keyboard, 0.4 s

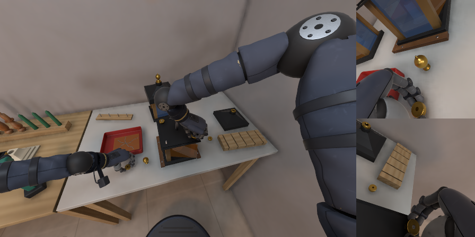R 68 412 311, -1 100 0, 100 1 -3, 18, tips 15 30 124, 23 63 125, 6 62 125, -10 42 56, -22 42 51. L -243 574 248, 0 100 0, -63 0 -77, 20, tips 15 -29 124, 24 -63 126, 6 -64 126, -10 -41 61, -22 -40 55. Base. Head 0 45. Camera 589, 0 71 71, 100 0 0

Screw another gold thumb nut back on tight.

R> w1 e7 z4 thumb -3 -17 4 index 1 9 2 middle 0 8 2 L> x15
